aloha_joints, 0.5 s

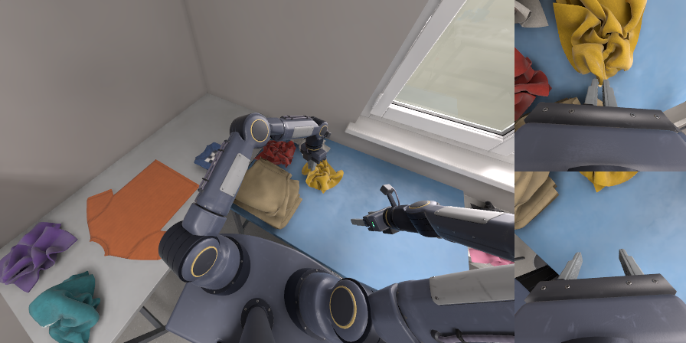R joints 1 14 -26 130 18 21 -82, 364 -284 933, 27 21 -94, 62 -79 0, 69. L joints -14 75 19 52 -26 66 -4, 576 -76 879, -11 -20 -97, -61 -76 23, 9. Torso joints 553. Base. Camera 41 21 1555, 53 18 -83, 32 -95 0
[-0.246, 1.307, 0.324, 0.900, -0.452, 1.150, -0.065, 0.08, 0.018, 0.246, -0.448, 2.267, 0.312, 0.364, -1.426, 0.63, 0.553, 0.000, 0.000, 0.000]

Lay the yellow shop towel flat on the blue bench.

[-0.330, 1.124, 0.292, 1.038, -0.471, 1.093, 0.116, 0.04, -0.014, 0.218, -0.473, 2.275, 0.276, 0.382, -1.387, 0.63, 0.554, 0.000, 0.000, 0.000]
